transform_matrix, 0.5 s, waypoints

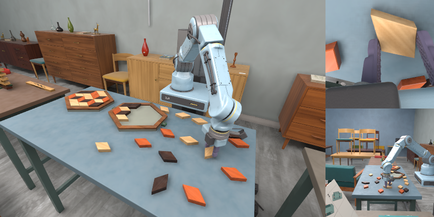R 550 332 26, 0 0 -100, -71 -70 0, 41. Base. Camera 1046 361 469, -78 -40 -49, -47 88 2
matrix: 0.704 -0.710 -0.003 0.550 -0.710 -0.704 0.001 0.332 -0.003 0.002 -1.000 0.026; gripper: 0.041
base: 0.000 0.000 0.000

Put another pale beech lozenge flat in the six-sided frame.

matrix: 0.764 -0.646 -0.003 0.547 -0.646 -0.764 0.000 0.324 -0.003 0.002 -1.000 0.052; gripper: 0.032
